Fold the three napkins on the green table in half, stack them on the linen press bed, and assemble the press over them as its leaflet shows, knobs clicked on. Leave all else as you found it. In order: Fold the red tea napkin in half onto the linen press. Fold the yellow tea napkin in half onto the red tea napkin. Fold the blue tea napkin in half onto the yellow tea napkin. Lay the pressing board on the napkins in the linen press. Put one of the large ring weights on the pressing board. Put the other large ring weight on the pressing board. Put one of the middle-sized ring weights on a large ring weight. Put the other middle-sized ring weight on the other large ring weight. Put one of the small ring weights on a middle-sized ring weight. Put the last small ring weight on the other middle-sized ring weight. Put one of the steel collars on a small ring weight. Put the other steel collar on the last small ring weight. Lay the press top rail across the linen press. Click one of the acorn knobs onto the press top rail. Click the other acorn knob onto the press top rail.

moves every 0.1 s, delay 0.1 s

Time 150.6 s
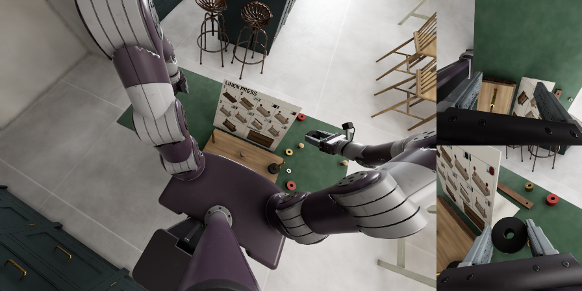C569 R614659325469567567590499543058e604559270 L458640361500600500545500590092e467533312

R450488495500485501500
R448491497500486501500
R449493498501486501500
R449493498501486500500
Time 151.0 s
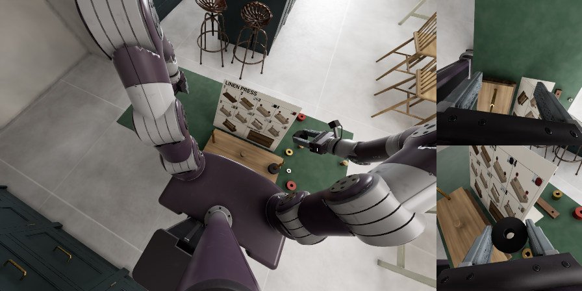C569 R594654323456567559580500560058e596553271 L458640361500600500545500590092e467534312

R449493498501486500500
R448493499500486501500
R449494499500486501500
R450495500500486501500
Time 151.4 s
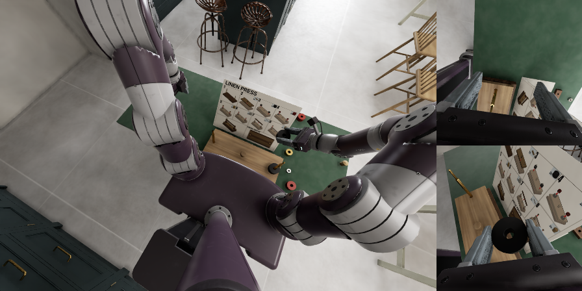C569 R573652323445567550567500574058e587550274 L458640361500600500545500590092e468533312

R450496501501488501500
R451498502501490501500
R451499503501491500500
R451500503500492500500
